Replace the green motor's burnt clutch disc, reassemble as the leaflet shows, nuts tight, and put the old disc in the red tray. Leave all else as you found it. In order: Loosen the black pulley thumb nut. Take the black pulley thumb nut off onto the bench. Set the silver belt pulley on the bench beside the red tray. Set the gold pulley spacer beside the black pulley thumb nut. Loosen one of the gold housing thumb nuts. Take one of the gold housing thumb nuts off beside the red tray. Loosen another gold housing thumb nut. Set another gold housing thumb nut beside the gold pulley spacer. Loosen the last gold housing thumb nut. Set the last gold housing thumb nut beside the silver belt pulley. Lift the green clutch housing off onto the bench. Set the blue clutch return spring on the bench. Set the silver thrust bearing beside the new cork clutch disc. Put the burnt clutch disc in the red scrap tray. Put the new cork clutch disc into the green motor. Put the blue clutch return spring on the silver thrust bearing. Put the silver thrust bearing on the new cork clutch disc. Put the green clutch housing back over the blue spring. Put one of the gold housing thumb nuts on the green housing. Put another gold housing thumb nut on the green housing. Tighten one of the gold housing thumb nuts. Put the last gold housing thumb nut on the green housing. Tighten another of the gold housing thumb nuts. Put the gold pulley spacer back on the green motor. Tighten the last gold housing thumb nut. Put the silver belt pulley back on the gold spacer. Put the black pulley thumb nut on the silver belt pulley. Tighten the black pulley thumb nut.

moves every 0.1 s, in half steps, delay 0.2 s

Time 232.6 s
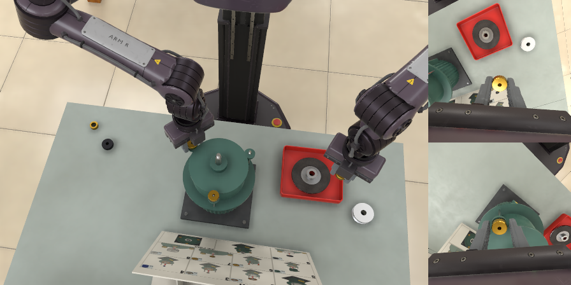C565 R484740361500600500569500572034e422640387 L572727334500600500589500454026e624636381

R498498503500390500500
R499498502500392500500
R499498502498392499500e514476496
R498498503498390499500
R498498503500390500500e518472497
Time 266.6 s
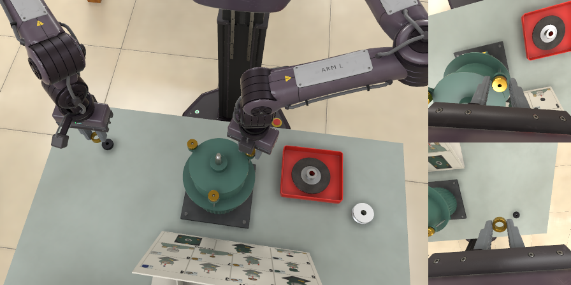C565 R429718356500600500401500515025e394629418 L521740355500600500588500452026e589644361

L502498501498610499500e485474498
L502498501498610499500
L502498501500608500500
L502498501500608500500e488472500
L502498501500610500500
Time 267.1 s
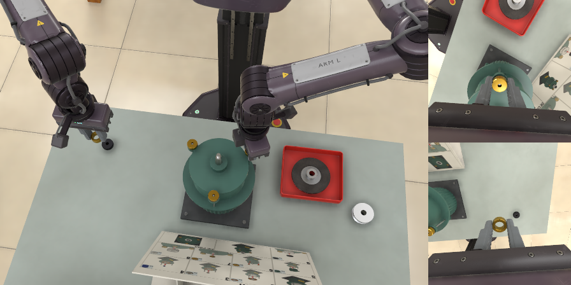C565 R429718356500600500401500515025e395629418 L521740355500600500506500400025e587638360

L502498501500610500500
L502498501500610500500
L502498501500610500500e483472502
L502498501500608500500
L502498501500610500500
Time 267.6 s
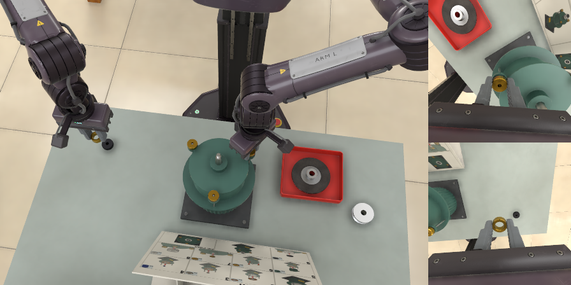C565 R429718356500600500401500515025e395629418 L521740355500600500416500445025e583631361

L502498501500610500500e479470504
L502498501500608500500
L502498501500610500500e487490502
L502498501500610500500
L502498501499610502500e500500500
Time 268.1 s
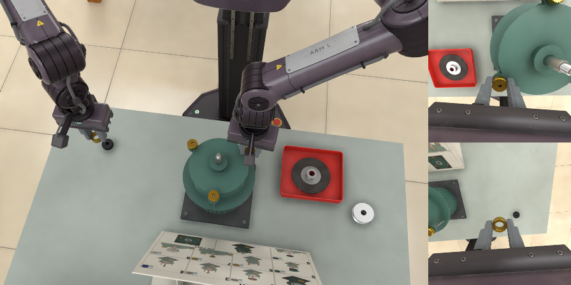C565 R429718356500600500401500515025e395629418 L521740355500600500410500544025e579624362

L502498501499608502500e503502499
L502498501500608500500e501506498
L502498501500610500500
L502498501500604500515e498502499
L502498501500576500509
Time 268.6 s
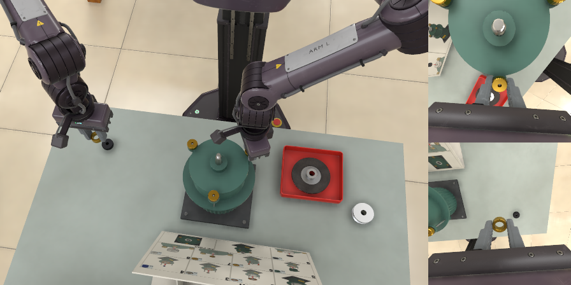C565 R429718356500600500401500515025e395629418 L521740355500600500504500600025e578624362

L502498501499542502500
L502498501499518502500
hold
hold
hold
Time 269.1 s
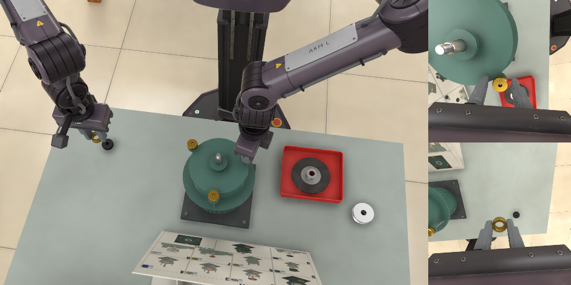C565 R429718356500600500401500515025e394629418 L520740355500600500542500591038e578623362

hold
hold
L503498502500454500500
L502498501500408500500
L503500502500392500500
L503500502500390500500
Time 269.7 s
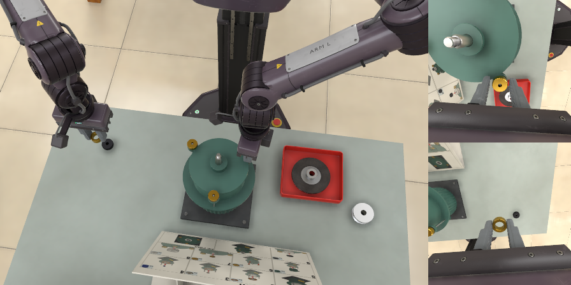C565 R429718356500600500401500515025e394629418 L520740355500600500509500600034e580626362

L502500501500390500500
L502500501500390500500e509528496
L502498504500390500500
L502498504500392500500
L502500501500392500500
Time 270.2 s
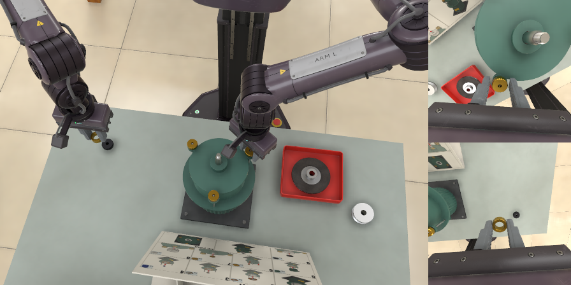C565 R429718356500600500401500515025e394629418 L521740355500600500418500557034e585634360

L502500501500390500500e505522499
L503498502500390500500
L502498504500390500500
L501500503498390499500
L502500501498392499500e503522499
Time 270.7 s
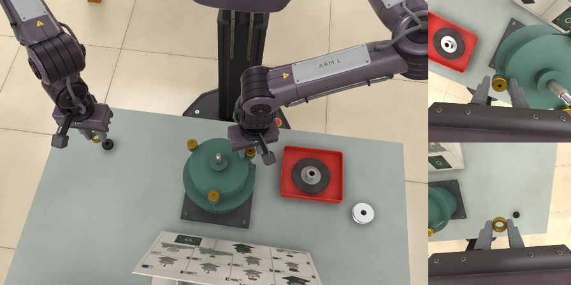C565 R429718356500600500401500515025e394629418 L521740355500600500410500457034e588641360

L502498501500392500500e503510499
L502498501500390500500e498500499
L502498501500390500500e498500499
Re503500495 L502500504499390502500e498500499
Re503500495 L502500504499390502500e498498499
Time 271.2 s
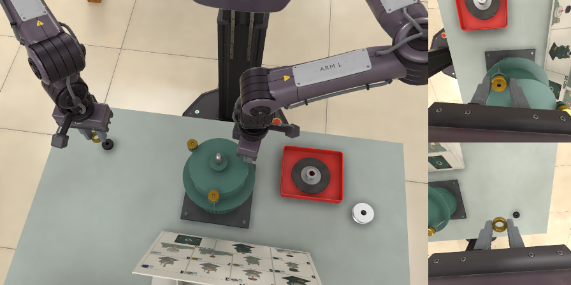C565 R429718356500600500401500515025e394629418 L520740355500600500502500400034e589644360

L502498501500392500500e498502499
Re503500495 L502498501500392500500e496498500
L501500503500396500479
L501498503500424500500e501504498
L503498502500466500500
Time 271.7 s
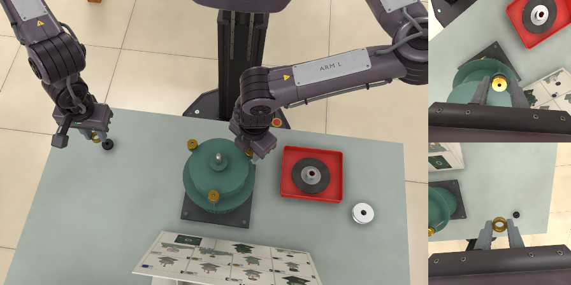C565 R429718356500600500401500515025e395629418 L520740355500600500581499441034e588644360

L503500502500530500500
L503500502500582500500
L502498501500604500500e494480499
L503498502500610500500
L503498502500610500500e491474499
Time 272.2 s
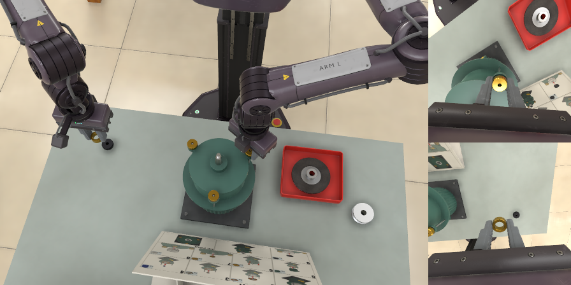C565 R429718356500600500401500515025e395628418 L520740355500600500555500417024e588642360

Re501506494 L503498502500610500500
L502498501500610500500
L502498501500610500500
L502498501500610500500e486472501
L502498501500608500500
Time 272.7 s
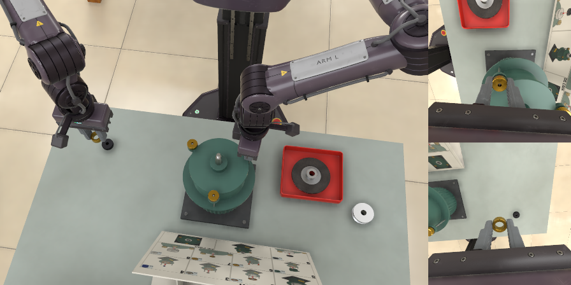C565 R429718356500600500401500515025e394629418 L520740355500600500455500411024e585635360

L502498501500608500500
L502498501500610500500e477472503
L502498501498610499500
L502498501498610499500
L502498501498610499500
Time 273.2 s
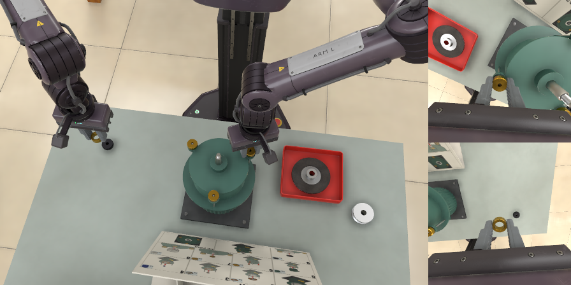C565 R429718356500600500401500515025e394629418 L521740355500600500400500505024e581627361

L502498501498608499500e487490502
L502498501498610499500
L502498501498610499500e494500499
L500498500498610499500e502510497
L500498500498610499500
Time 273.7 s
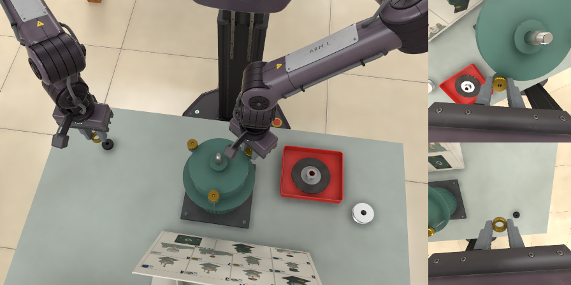C565 R429718356500600500401500515025e394629418 L521740355500600500445500583024e579624362

L500498500498608499500e494502499
L500498500500610500500
L500498500500610500500e501506498
L501498503499610502500
L501498503500610500500
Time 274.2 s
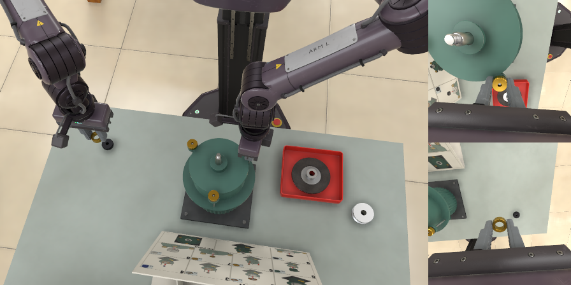C565 R429718356500600500401500515025e394629418 L521741355500600500545500589024e579624362

L501498503500602500514
L501498503500568500510
L501498503500524500500
L501498503500464500500
L501498503500414500500
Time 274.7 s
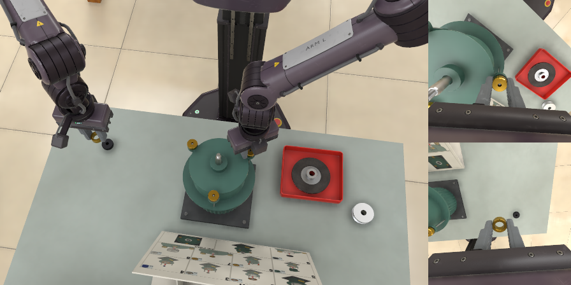C565 R429718356500600500401500515025e394629418 L521741355500600500593500538024e576620363

L503500502500394500500
L504500500500390500500
L503500502500390500500
L503500502498392499500
L503500502500392500500e514522496
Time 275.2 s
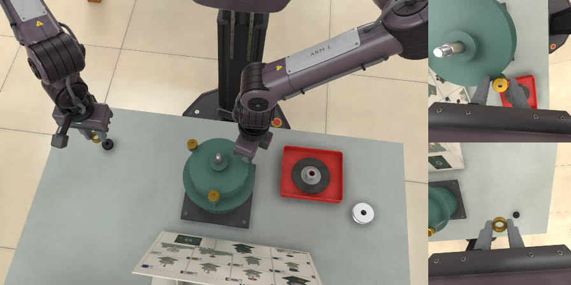C565 R429718356500600500401500515025e394629418 L520741355500600500524500597034e581628361

L502498501499390502500
L501498503500390500500
L503500502500390500500
L503500502500390500500
L503500502500392500500e505524499
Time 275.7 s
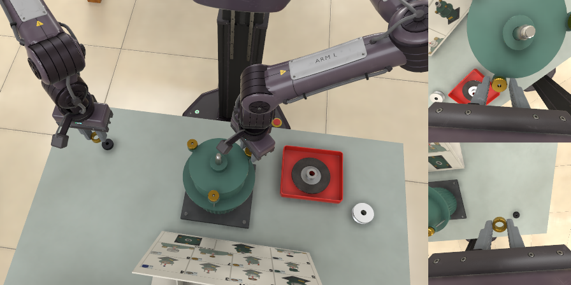C565 R429718356500600500401500515025e394629418 L520740355500600500428500569034e586636360

L503500502500392500500
L501498503500390500500
L502498501500390500500
Re502500497 L503498502500392500500e503520499
Re503500495 L502500504500390500500e500512500
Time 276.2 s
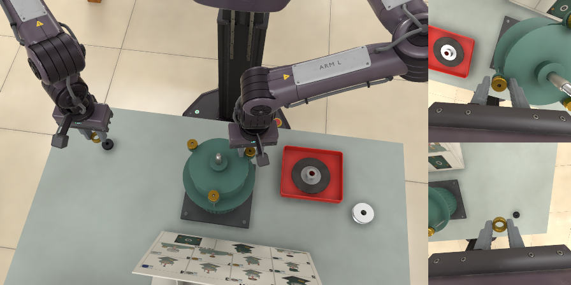C565 R429718356500600500401500515025e394629418 L520740355500600500404500472034e589643360

Re504500493 L501500503500390500500e494500499
L502498501500390500500
Re504500493 L502498501500392500500e497500498
L502500504500392500500e496496500
L501498503500390500500
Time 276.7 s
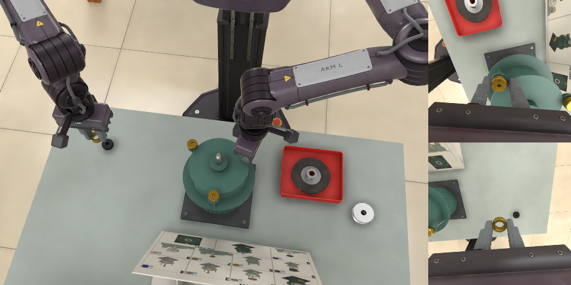C565 R429718356500600500401500515025e394629418 L521741355500600500476500403034e589644361

Re503500495 L502498501500390500500e497500498
L503498502500390500500e498496499
L503500502500392500500
L503500502500398500479e503518499
L503500502500430500500
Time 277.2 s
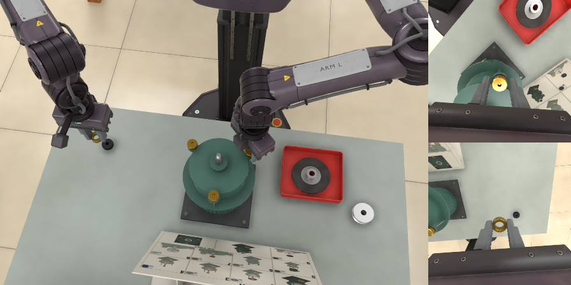C565 R429718356500600500401500515025e394629418 L521741355500600500578500438034e589646361

L501498503499468502500
hold
L503498502500498500500
hold
hold
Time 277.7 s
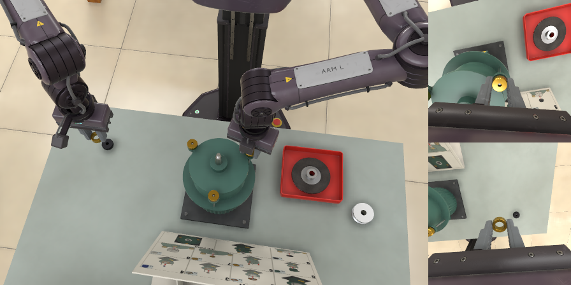C565 R429718356500600500401500515025e394629418 L521741355500600500591500458024e590647361

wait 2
L502498501500546500500
L502498501500594500500e492484498
L502498501500610500500
L503498502500608500500e489476498
L503498502500608500500
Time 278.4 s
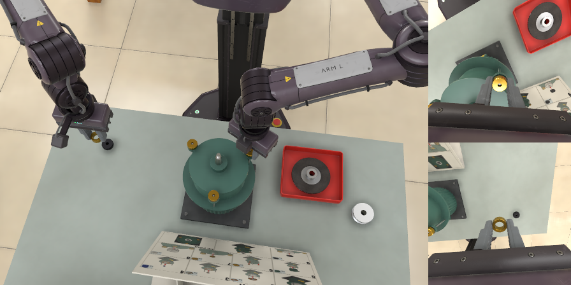C565 R429718356500600500401500515025e394629418 L520741355500600500563500423024e589644361

L503498502500610500500e487474499
L502498501498610499500
L502500501498610499500
L502498501498610499500e487474499
L502498501498610499500
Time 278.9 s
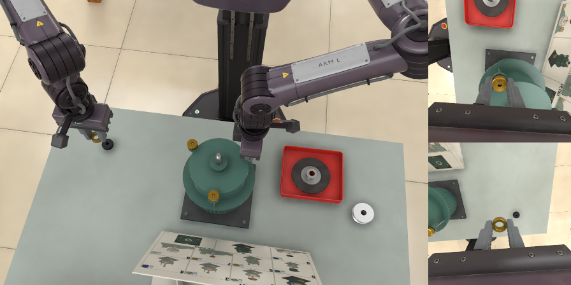C565 R429718356500600500401500515025e394629418 L520741355500600500465500406024e586638360

L502498501498610499500
L502498501498608499500e483472502
L502498501498608499500
L502500501498610499500e477468503
L502498501498610499500
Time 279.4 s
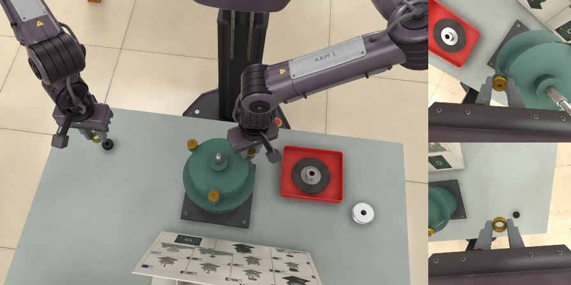C565 R429718356500600500401500515025e394629418 L521741355500600500401500483024e583630361

L502498501500610500500
L502498501500610500500e487486502
L502498501499608502500e495494501
L500498500499608502500e498504499
L500498500500610500500
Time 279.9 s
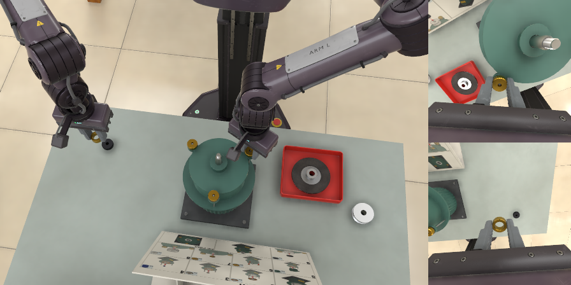C565 R429718356500600500401500515025e394629418 L521741355500600500437500577024e579624362

L500498500499610502500e498504499
L500498500499610502500
L502498501500608500500e498506499
L501498503500610500500e501506498
L501498503500610500500e501506498
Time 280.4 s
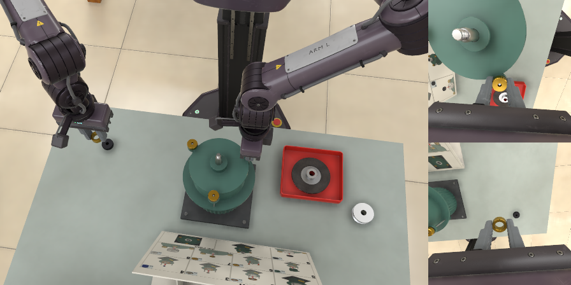C565 R429718356500600500401500515025e394629418 L521741355500600500535500594024e579624362

L501498503500602500515
L501498503500568500510
R501498503 L501498503500524500500
L501498503500464500500
L503500502500414500500
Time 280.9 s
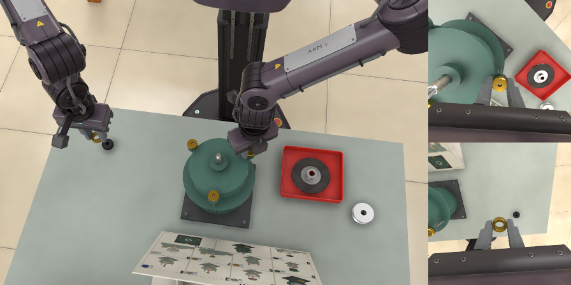C565 R429718356500600500401500515025e394629418 L521741355500600500593500538025e578623362

L503500502499394502500
L504500500499390502500
L503500502500390500500
L502500501500390500500e509526496
L501498503500392500500
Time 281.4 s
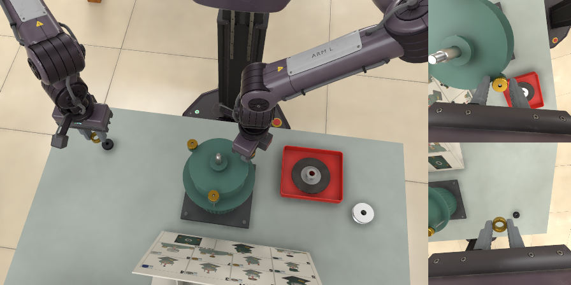C565 R429718356500600500401500515025e394629418 L521741355500600500534500594034e583631361

L501498503500392500500
L503500502500390500500
L503500502500390500500
L503498502499392502500e504522500
L501498503499392502500
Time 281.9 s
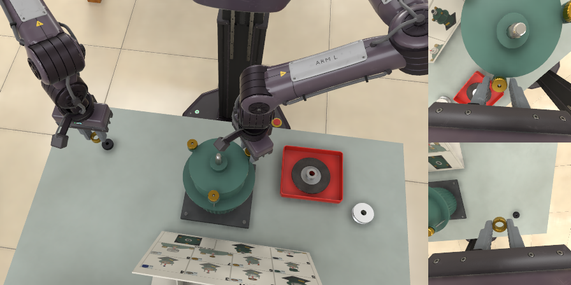C565 R428718356500600500401500515025e394629418 L520741355500600500435500576034e587639360

L501500503500390500500
L502500501500390500500
L503498502500390500500
Re504498493 L503498502500392500500e498504499
L502500501500392500500e494492499
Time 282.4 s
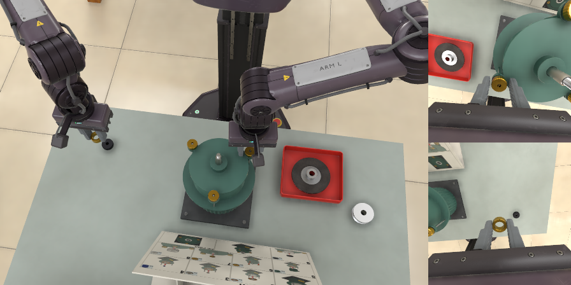C565 R429718356500600500401500515025e394629418 L520741355500600500402500482034e589645361

L501500503500390500500
L501500503500390500500e498500499
L503498502500390500500e498496499
Re504502493 L502498501500390500500e496494500
L502500504500392500500e498500499
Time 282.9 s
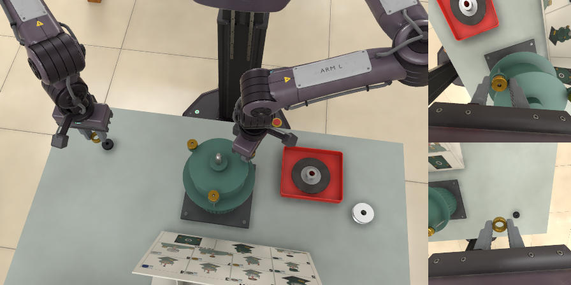C565 R429718356500600500401500515025e394628418 L521741355500600500477500403034e589644360

L501498503500392500500e498506499
L502498501500390500500e498498499
L503498502500390500500e500498500
L502500504499398502479
L501500503499432502500
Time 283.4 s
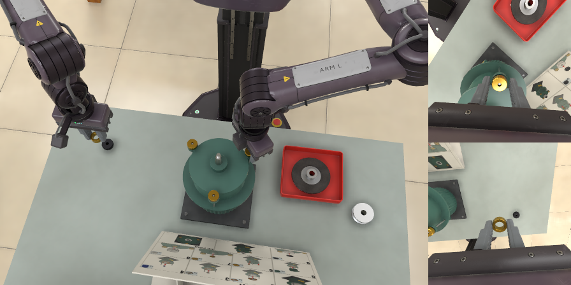C565 R429718356500600500401500515025e394629418 L521741355500600500565500424034e589644360

L502498501500476500500
L502498501500536500500e497488498
L502498501500586500500
L502498501500606500500
L502498501500608500500e489474498
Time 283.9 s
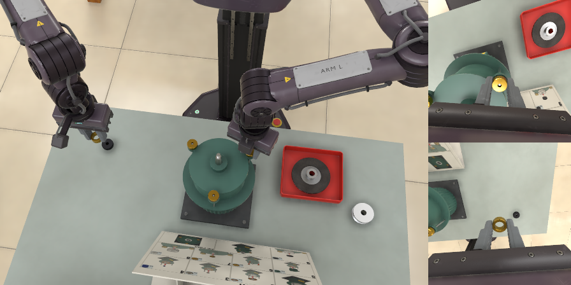C565 R429718356500600500401500515025e394629418 L521741355500600500578500437024e589644360

L502498501500610500500
L502498501500610500500
L502498501500610500500e487474499
L502498501500610500500
L502498501498610499500
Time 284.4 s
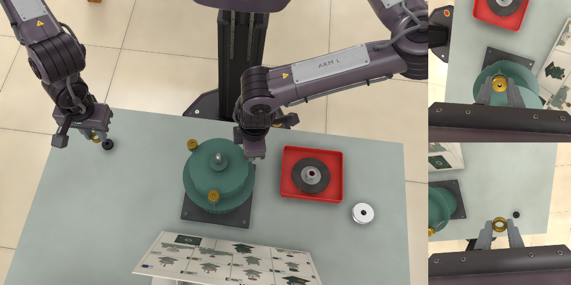C565 R429718356500600500401500515025e394629418 L521741355500600500485500401024e586638360

L502498501498608499500e481476501
L502498501500608500500
L502498501498610499500e480470502
L502498501498610499500
L502498501500610500500
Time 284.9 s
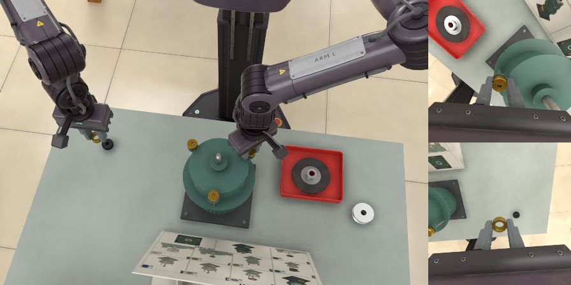C565 R429718356500600500401500515025e394629418 L521741355500600500407500463024e582630361

L502498501500610500500e476470505
L502498501500610500500e485480503
L502498501500610500500e493494500
L502498501500610500500e501506498
L502498501500610500500
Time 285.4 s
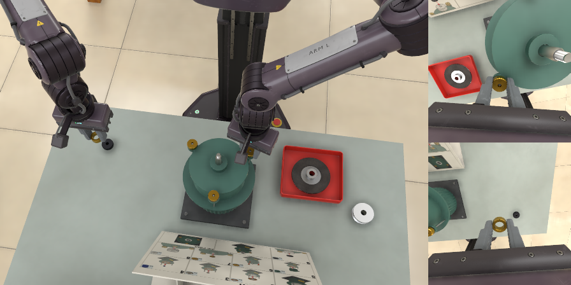C565 R429718356500600500401500515025e394629418 L521741355500600500422500562024e579625362

L502498501500608500500e498502499
L502498501500610500500e501504498
L502498501500612500500e498504499
L502498501500612500500e496498500
L502498501500604500500e498504499
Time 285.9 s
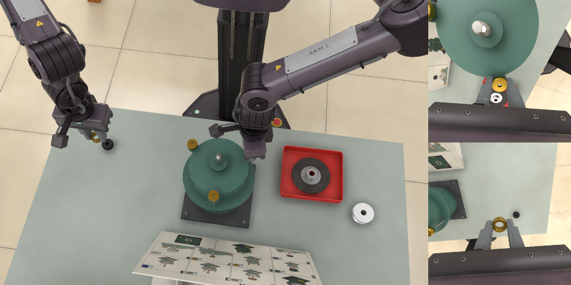C565 R429718356500600500401500515025e394629418 L521741355500600500514500599024e579625362

L502498501500566500500
L502498501499526502500
hold
hold
R536498498e516488477 L502496501500504500516
